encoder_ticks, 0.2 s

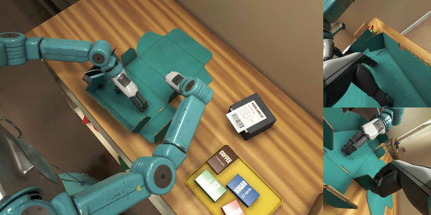R joints 66 16 -50 48 83 -61 -78, 637 -100 845, 26 6 -96, 7 99 8, 10, tips 16 36 123, 21 60 124, 4 63 124. L joints 59 20 -67 76 77 -55 -41, 500 8 795, 1 -4 -100, -14 99 -4, 96, tips 15 14 121, 21 -106 124, 4 -106 125. Torso joints 294. Base. Camera 217 -461 1858, 29 31 -90, 71 -71 -2
2795,2225,1482,2597,2992,1349,1156,10,16,36,123,21,60,124,4,63,124,2715,2271,1280,2907,2929,1420,1582,96,15,14,121,21,-106,124,4,-106,125,294,0,0,2048

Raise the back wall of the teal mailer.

2796,2212,1485,2565,2996,1355,1132,17,15,31,125,21,64,125,4,64,126,2706,2263,1274,2878,2932,1421,1562,90,13,7,123,21,-106,124,5,-93,127,293,0,0,2048
